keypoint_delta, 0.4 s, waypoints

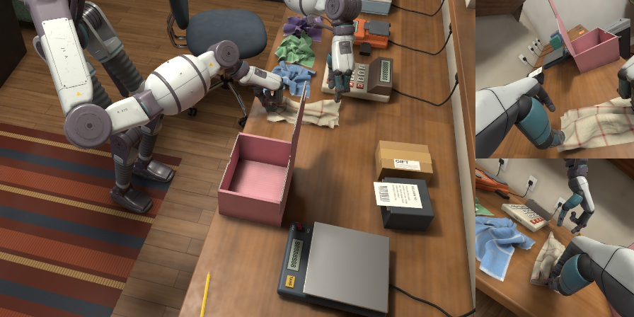R 115 964 1082, 20 98 -4, 96 -20 -17, 0, tips 21 47 154, 25 64 155, 9 56 79. L 309 888 1071, 0 100 -6, -11 6 99, 30, tips 21 -23 153, 22 -93 154, 9 -54 93. Base. Camera 1743, 0 75 66, 100 0 0

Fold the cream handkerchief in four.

R494487487500501500500501500t502517494i503485494m500500500 L500500500499500504500500496t500500500i500499500m500500500 B500500500
